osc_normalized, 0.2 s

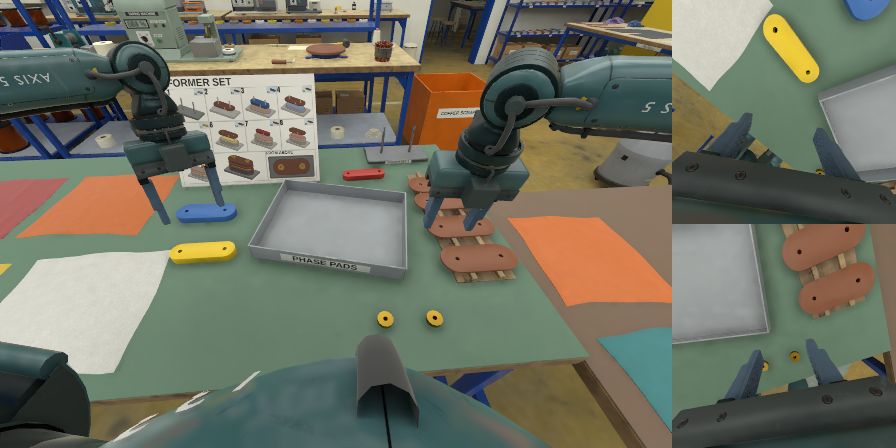R 433 -132 1022, 10 1 -99, 6 -100 0, 56. L 411 309 1017, -24 -11 -97, 73 -68 -10, 80. Base. Head 8 45. Camera 110 11 1316, 70 10 -71, 14 -99 0

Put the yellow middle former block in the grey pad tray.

[-0.094, 0.059, -0.086, -0.001, -0.014, 0.008, -0.01, 0.019, 0.041, -0.078, 0.042, -0.043, 0.200, -0.45, 0.000, 0.000, 0.000, 0.000, 0.000]
